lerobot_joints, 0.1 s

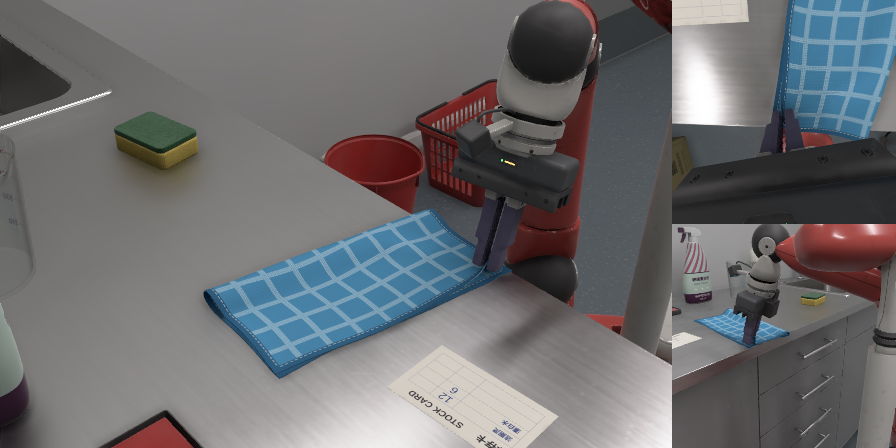R joints -99 -5 -22 76 -10 93 16, 189 368 928, 19 23 -95, 86 -51 5, 6. Torso joints 180. Camera 286 1083 1452, 7 -82 -56, -100 -7 -2
{"j1.pos": -99.2, "j2.pos": -4.7, "j3.pos": -21.8, "j4.pos": 75.9, "j5.pos": -9.6, "j6.pos": 92.6, "j7.pos": 15.7, "grip.pos": 5, "t1.pos": 180.2}

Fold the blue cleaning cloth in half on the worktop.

{"j1.pos": -98.1, "j2.pos": -2.9, "j3.pos": -23.1, "j4.pos": 73.0, "j5.pos": -6.2, "j6.pos": 95.4, "j7.pos": 14.6, "grip.pos": 7, "t1.pos": 180.2}
